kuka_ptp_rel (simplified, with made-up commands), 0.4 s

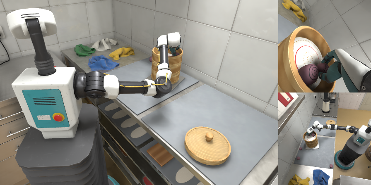R joints 36 68 86 52 -71 -12, 504 -652 227, 22 -34 -91, 97 2 23, 33, tips 15 21 124, 24 66 125, 6 71 125, -10 42 58, -22 41 53. Torso joints 378. Base. Camera -687 -330 759, 81 -5 -58, -6 -100 1

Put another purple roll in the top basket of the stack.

PTP_REL {A1 -0.81, A2 0.33, A3 0.16, A4 0.27, A5 0.66, A6 0.35}
GRIP(17.7)
SET_thumb({thumb_x -0.5, thumb_y -5.6, thumb_z 1.0})
SET_index({index_x 0.1, index_y 1.6, index_z 0.5})
SET_middle({middle_x -0.4, middle_y 1.1, middle_z 0.6})
